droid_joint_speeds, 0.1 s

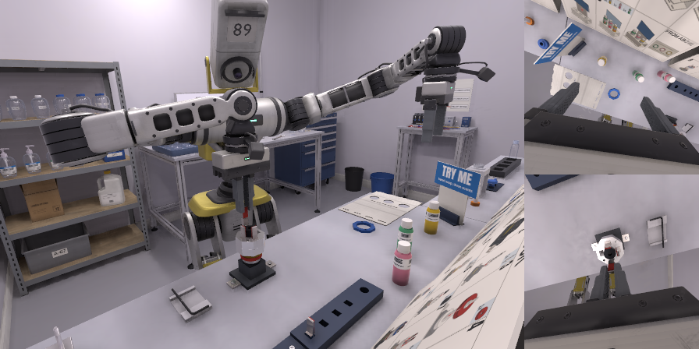R joints 93 41 -81 121 -83 98 73, 352 -126 164, 0 0 -100, 13 -99 0, 11. L joints 122 56 -103 84 -74 105 -132, 460 341 281, 0 0 -100, 34 -94 0, 110. Torso joints 422. Base. Camera 860 -354 394, -84 45 -28, 48 87 -4

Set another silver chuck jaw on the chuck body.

[-0.05, 0.01, -0.03, 0.00, -0.06, -0.04, -0.02, 1.00, 0.00, 0.00, 0.00, 0.00, 0.00, 0.00, 0.00, 0.00, 0.000, 0.000, 0.000, 0.00]
